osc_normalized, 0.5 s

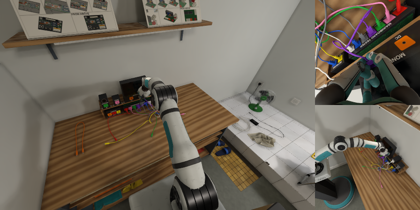R 873 -81 157, 47 4 -88, 88 -1 47, 33, tips 0 28 100, 10 -6 148, 16 15 146, -14 18 144, -10 -4 147. Base. Camera 16 152 866, 67 -30 -68, -41 -91 0

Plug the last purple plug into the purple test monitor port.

[-0.049, 0.001, -0.025, 0.000, 0.000, 0.000, 0.56, 0.000, 0.000, 0.000, -0.005, -0.005, -0.006, -0.014, 0.003, -0.001, 0.003, -0.009, -0.004, -0.007, -0.110, 0.019, 0.000, 0.000, 0.000]
